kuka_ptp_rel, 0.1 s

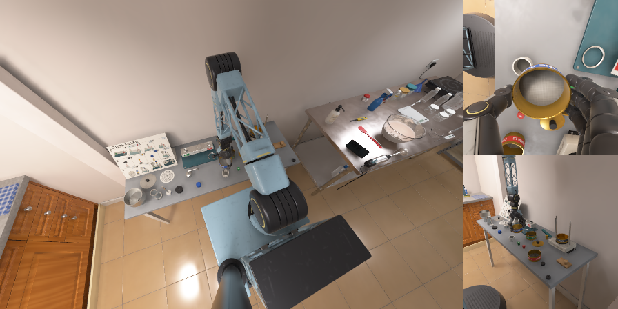R joints 2 66 0 115 -6 0 1, 576 -13 135, 0 0 -100, 100 6 0, 100, tips 0 -61 178, 30 55 179, 0 62 178, -30 54 179. Torso joints 845. Camera 4 176 1202, 48 -20 -85, -39 -92 0

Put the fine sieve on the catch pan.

PTP_REL {A1 3.35, A2 -0.21, A3 0.36, A4 -0.89, A5 -1.98, A6 1.08, A7 -2.11}
GRIP(85.5)
